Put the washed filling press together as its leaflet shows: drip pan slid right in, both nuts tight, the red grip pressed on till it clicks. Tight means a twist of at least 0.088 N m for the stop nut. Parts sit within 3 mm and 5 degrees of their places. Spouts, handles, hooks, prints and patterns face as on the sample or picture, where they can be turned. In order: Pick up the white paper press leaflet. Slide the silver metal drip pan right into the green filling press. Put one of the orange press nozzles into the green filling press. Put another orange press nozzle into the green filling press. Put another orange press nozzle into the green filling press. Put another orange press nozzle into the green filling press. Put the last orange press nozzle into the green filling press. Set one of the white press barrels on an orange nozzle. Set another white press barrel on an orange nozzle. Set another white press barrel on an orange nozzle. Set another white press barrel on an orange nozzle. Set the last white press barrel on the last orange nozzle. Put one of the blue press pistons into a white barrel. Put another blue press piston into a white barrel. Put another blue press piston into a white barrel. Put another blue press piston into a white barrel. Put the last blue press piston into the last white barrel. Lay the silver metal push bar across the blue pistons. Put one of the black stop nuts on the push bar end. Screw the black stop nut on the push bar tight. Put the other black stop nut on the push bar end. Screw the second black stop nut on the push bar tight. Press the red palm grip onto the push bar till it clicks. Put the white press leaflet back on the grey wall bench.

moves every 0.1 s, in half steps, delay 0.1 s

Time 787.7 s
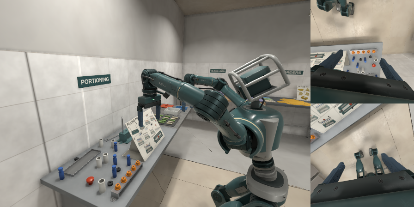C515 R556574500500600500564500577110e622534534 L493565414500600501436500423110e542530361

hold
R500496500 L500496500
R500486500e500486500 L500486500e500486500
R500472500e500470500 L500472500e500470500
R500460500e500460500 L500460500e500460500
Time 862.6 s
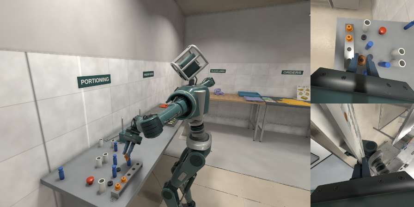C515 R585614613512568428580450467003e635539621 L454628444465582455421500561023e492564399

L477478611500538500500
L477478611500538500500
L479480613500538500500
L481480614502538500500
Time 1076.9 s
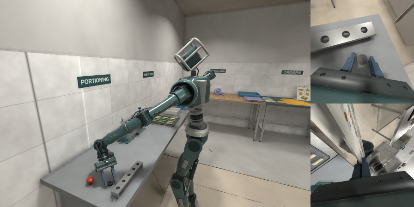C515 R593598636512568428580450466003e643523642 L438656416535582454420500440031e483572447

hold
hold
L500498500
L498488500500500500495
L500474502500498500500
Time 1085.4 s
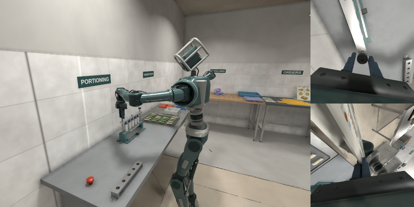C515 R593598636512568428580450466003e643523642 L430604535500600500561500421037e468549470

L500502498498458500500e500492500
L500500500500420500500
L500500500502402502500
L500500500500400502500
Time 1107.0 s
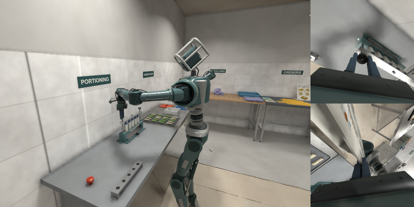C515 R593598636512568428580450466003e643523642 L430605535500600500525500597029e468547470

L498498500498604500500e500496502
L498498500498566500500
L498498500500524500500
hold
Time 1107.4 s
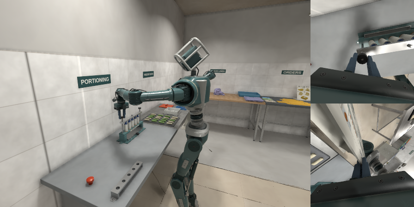C515 R593598636512568428580450466003e643523643 L430605535500600500576500566029e468547470

hold
L498500500500500500510
L498502500500492500508
L500502500500452500500
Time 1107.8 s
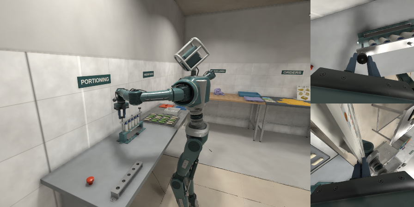C515 R593598636512568428580450466003e643523643 L430605534500600500576500565037e468547470

L502500500500412500500
L502500500500394502500e500494498
L500500500500390502500
L500500500500388500500
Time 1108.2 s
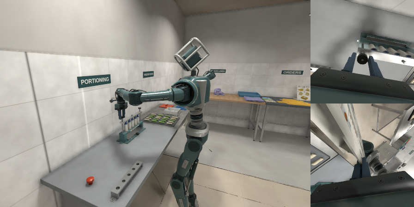C515 R593598636512568428580450466003e643524642 L430605534500600500522501598037e468547470

L500500500500388500500
L500502500500388502500
L500500500500390502500e500498500
L500500500500390500500
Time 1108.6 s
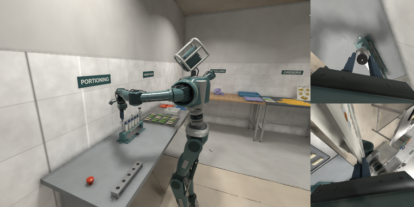C515 R593598636512568428580450466003e643524642 L430605534500600500451500587037e468548470

L500498500500388500500
L500500500500388502500e500502500
L500500500500390502500
L500500500500390502500e500500500
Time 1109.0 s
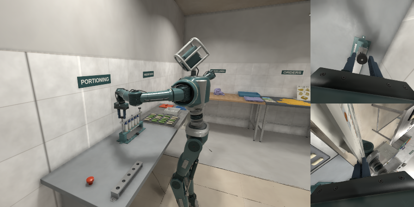C515 R593598636512568428580450466003e643523642 L430605534500600499401500513037e468548470

L500500500500388500500
L500500500500388500500e500496500
L500502500500390502500
L500500500500390502500
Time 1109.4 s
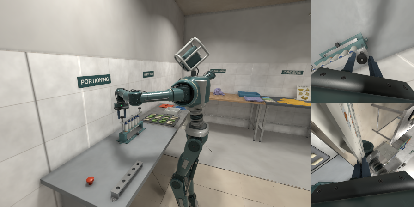C515 R593598636512568428580450466003e643523642 L430605534500600499417500444037e468548470

L500498500502388502500
L500500498500388500500e500500500
L500500500500390500500
L500500500500390502500
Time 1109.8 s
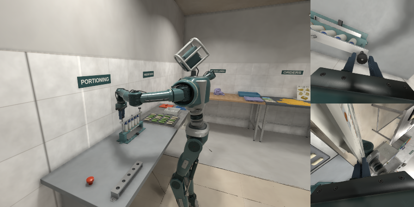C515 R593598636512568428580450466003e643523642 L430605534500600499495499400037e468549470

L500502500500388502500
L500500500500388502500e500500500
L500500500502390502500
L500498500502390502500
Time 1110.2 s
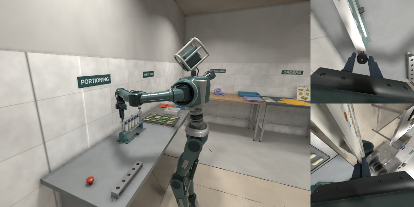C515 R593598636512568428580450466003e643523642 L430605534500600499570500429037e468549470

L500500500500388500500e500498500
L500500500500388500500
L500500500500404502488
L500500500500480500500
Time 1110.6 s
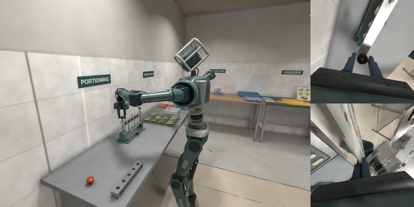C515 R593598636512568428580450466003e644524642 L430605534500600500600500493037e468550470

L500500500500564500500
L500500500500604500500e500492498
L500500500500612498500
L500500500500612498500
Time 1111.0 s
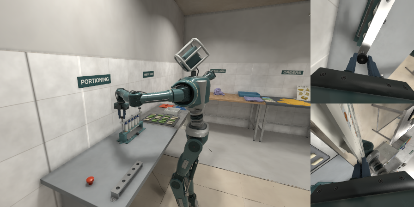C515 R593598636512568428580450466003e644523642 L430605534500600500595500469029e468550470

L500500500500610498500
L500500500498610498500
L500500500498612498500e500494502
L500500500498612498500
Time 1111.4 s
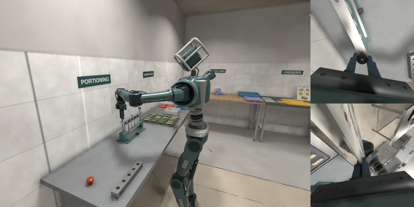C515 R593598636512568428580450466003e643523642 L430605535500600500532500405029e468549470

L500500500498610498500
L500500498498610498500
L500500498500612500500e498490500
L500500498500612500500
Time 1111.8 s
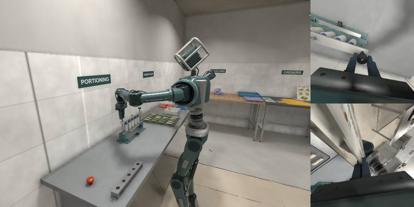C515 R593598636512568428580450466003e643523642 L430605535500600500452500412029e468548470

L500500498498612498500
L500500498498610498500
L500498498500610498500
L500498498500612498500e500498500
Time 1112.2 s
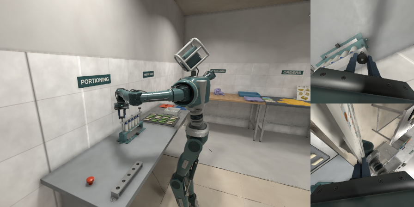C515 R593598636512568428580450466003e643523642 L430605535500600499403500476029e468549470

L500498498500612498500
L500498498500610498500
L498498498500606498500e500496500
L502500502500478500500
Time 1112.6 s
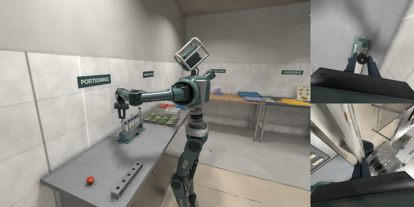C515 R593598636512568428580450466003e643523643 L430605534500600500416500554030e468548470

L502500502
hold
hold
hold
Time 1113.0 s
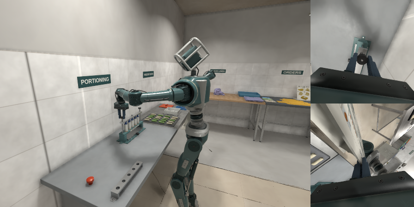C515 R593598636512568428580450466003e643523643 L430605534500600499407500537029e468548470

L502500502500518500500
L502500502500536500500
L502500502500544500500
L502500502500544500500
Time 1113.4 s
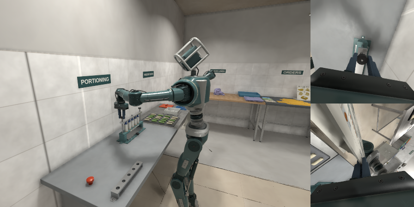C515 R593598636512568428580450466003e643523643 L430605534500600499414500552029e468548470

L502500502500546500500
L502500502500542500500
L502500500500528500500
hold
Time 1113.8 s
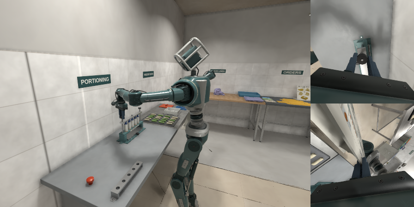C515 R593598636512568428580450466003e643523643 L430605535499600500433500574029e468549470

hold
hold
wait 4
L500500498500502498510
hold
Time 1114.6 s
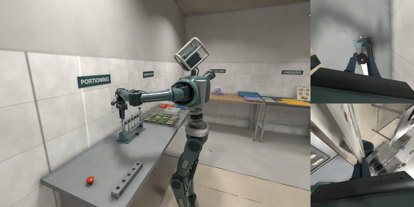C515 R593598636512568428580450466003e643523643 L430605534500600500435500576032e468549470

L500500498
hold
L500494500
L500482500
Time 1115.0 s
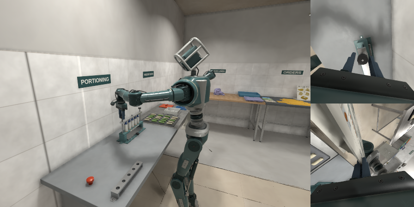C515 R593598636512568428580450466003e643523643 L430605534500600500435501576039e468549470

L496472494500500502500
L492470482498498504500
L483478462496494504500
L469494437494492506500e509488466
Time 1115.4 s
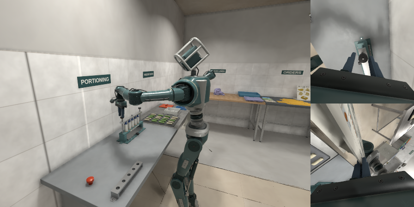C515 R593598636512568428580450466003e643523643 L429600531499600499434500575039e468547468

L462510417494490508520e513494454
L458520407492490508500e515502454
L458526403490490508500e515506458
L460530401490490510500e517502456
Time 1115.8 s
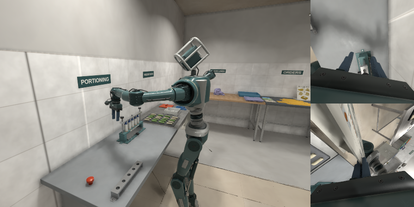C515 R593598636512568428580450466003e643523643 L419603511493599492428501570059e471546458

L462532401492488510500
L464532401492488508500
L466534401490490508500
L468536401490490508500
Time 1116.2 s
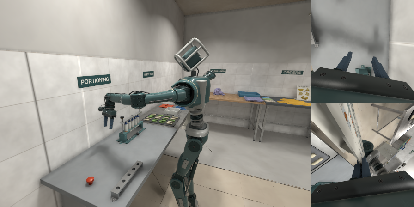C515 R593598636512568428580450466003e643523642 L412609492488598486423500564059e474547451

L470536401490490508500
L472538399490488508500
L474538401488488508500
L478540402488490508500e512506484
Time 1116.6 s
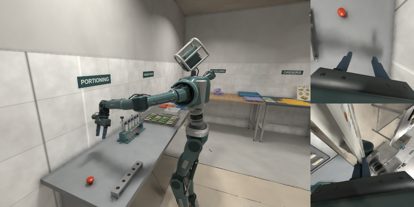C515 R593598636512568428580450466003e643523642 L406617470484596477418500557059e478550446

L482540402490490508500
L484540400490488508500
L488544400488490508500
L494544400488490506500
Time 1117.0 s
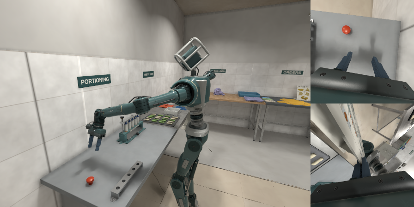C515 R593598636512568428580450466003e643523643 L402627446481592467413500550059e480554442

L502546402490490506500
L510546404490488508500
L520544414488490506500
L527538433490492504500
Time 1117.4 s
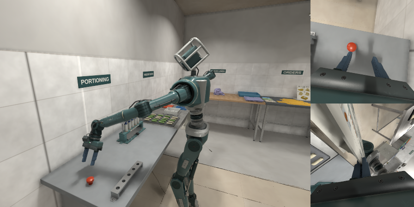C515 R593598636512568428580450466003e643523643 L404637426481588458409500542059e483558440

L525530457494494504500
L516522476
L508516490
hold
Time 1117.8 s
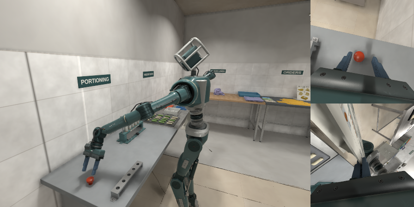C515 R593598636512568428580450466003e643523643 L408643419480587455408500540059e485560438

hold
hold
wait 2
L500500504
hold
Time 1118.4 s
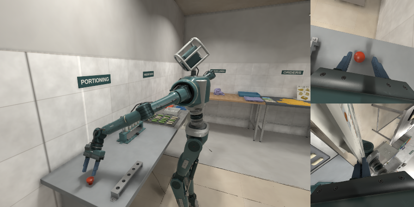C515 R593598636512568428580450466003e643523643 L408643419480587455408500540059e485560438

hold
hold
L502512496498498500500
L504524492
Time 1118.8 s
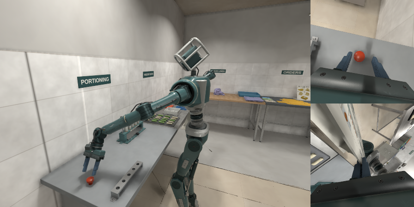C515 R594598636512568428580450466003e643523643 L408644419480587454408500539059e484560439

L504534490e492512516
L502538490
L500534494
L500528496500498500500
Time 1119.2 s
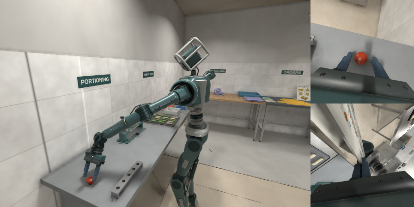C515 R593598636512568428580450466003e643523643 L409651417481587454408501539059e483564442

L498516498
hold
hold
L500498498500500500467
hold
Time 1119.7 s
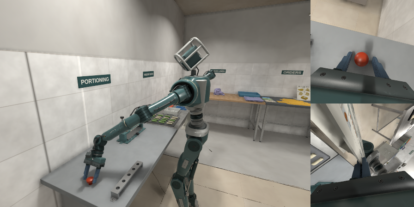C515 R593598636512568428580450466003e643523643 L408653417481587454408500538059e482566444

L500500500
hold
hold
hold
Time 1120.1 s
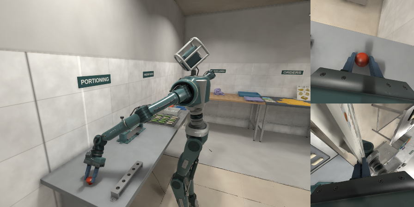C515 R593598636512568428580450466003e643523643 L408653417481587454408500538038e482566444

L500498500
L500488500
L500474502500502500500
L500462516500508500500
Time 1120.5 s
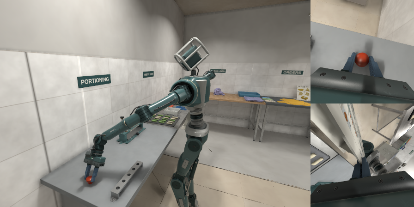C515 R593598636512568428580450466003e643523643 L408651417481587454408500539038e483564442

L501452536500514500500
L509448564500520500500
L514448586500526500500
L520452596500530500500
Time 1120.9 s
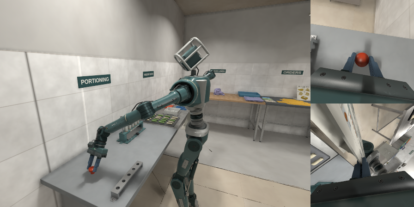C515 R593598636512568428580450466003e643523643 L410640430474586457415500552038e487556434

L524454601500532500500
L526458603500532498500
L528460603500532498500
L530460603502532500500e500482496
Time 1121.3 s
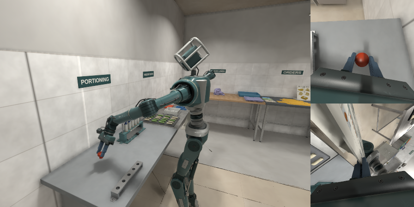C515 R593598636512568428580450466003e643523643 L415630452464586464430501571038e490552431

L532460603502530500500
L532462603500530498500
L532464605500532498500
L534464605500532498500
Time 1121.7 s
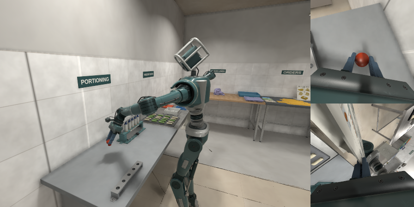C515 R593598636512568428580450466003e643523642 L423621474457586473448501585038e488550432

L536464603500532500500
L536466603500532500500
L536466605502530500500
L538468605502530498500
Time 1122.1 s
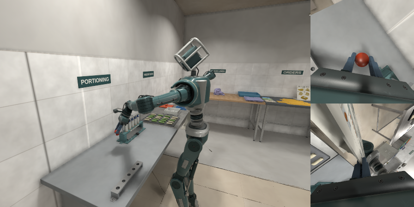C515 R593598636512568428580450466003e643523642 L431614497452586484469500595038e483550437

L538468603500532498500e467492545
L540468603500532500500e465488553
L542470605500530500500
L542472605500530500500
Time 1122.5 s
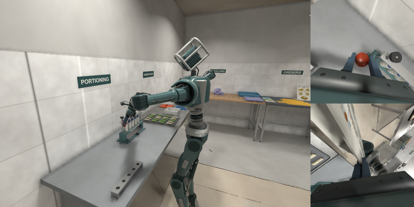C515 R593598636512568428580450466003e643523643 L439607519450587496493501600038e476548448

L540472605500532500500
L542472605502532500500
L544474605502532498500
L544478603500532498500
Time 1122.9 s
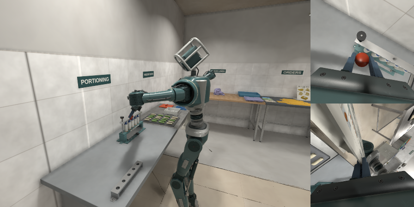C515 R593598636512568428580450466003e643523642 L449601542451587508516501599038e470547463

L542482601500530500500e482490582
Re500498500 L536492591500526500500e486492572
L528504573502522500500e493496558
L517514542502514500500e497508532
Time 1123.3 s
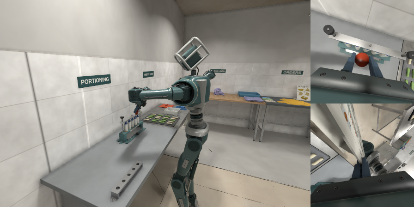C515 R594598636512568428580450466003e643522643 L456599560453587516534501594038e467545476

L506516520502508500500
L502516506
hold
hold
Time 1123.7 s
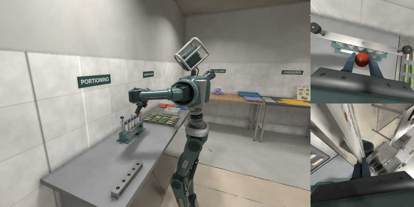C515 R593598636512568428580450466003e643523643 L457602564454587519539500592038e466547481

L500500498
hold
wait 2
L500500498
hold
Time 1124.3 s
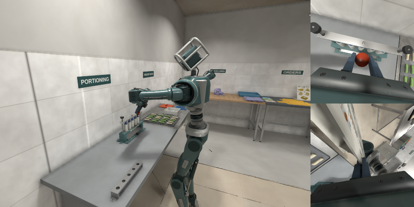C515 R593598636512568428580450466003e643523643 L457602564454587519539500592038e466547480

hold
hold
L492500504
L482500508
L468500511
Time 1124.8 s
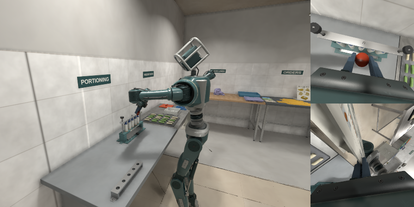C515 R593598636512568428580450466003e643523643 L456602564454587519539500592038e466547481

L458500517
L454500519
L456500517
L466500515
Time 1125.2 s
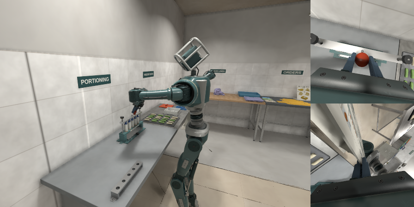C515 R593598636512568428580450466003e643523643 L447602568454587519539500592038e466547483

L476500509
L488500504
hold
hold
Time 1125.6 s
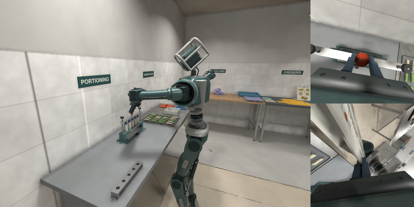C515 R593598636512568428580450466003e643523643 L443602570454587519539500592038e466547484

L500500500
L500504500
L500508500
L502510500
L502510500
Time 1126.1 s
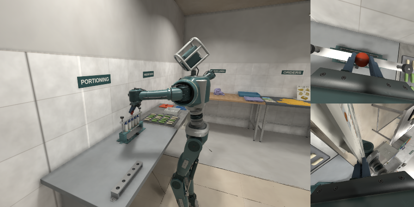C515 R593598636512568428580450466003e643523643 L443603570454587519539500592038e466548484

L500510500
L500510500
L500510500
L500510500
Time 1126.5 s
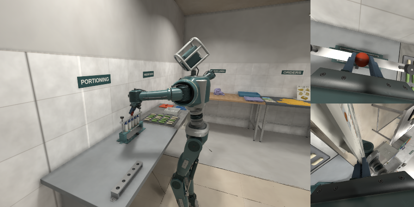C515 R593598636512568428580450466003e643523643 L443605570454587519539500592038e466549485

L500510500
L500510500
L500510500
L500500500500500500500
